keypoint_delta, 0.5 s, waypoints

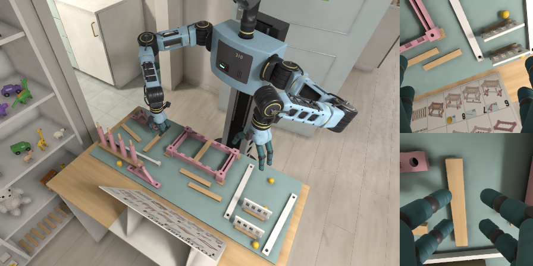R -157 881 811, 1 100 -1, 83 -1 -56, 27, tips 19 -22 131, 19 22 131, -19 22 131, -19 -22 131. L 208 642 507, 0 100 0, 59 0 -81, 112, tips 19 66 131, 19 -66 131, -19 -66 131, -19 66 131. Base. Camera 961, 4 74 67, 100 -5 0

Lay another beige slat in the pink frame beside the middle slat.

R493520503498499500498500500t500500500i500500500m500500500r500500500 L500500500500500499500500499t500500500r500500500 B500500500
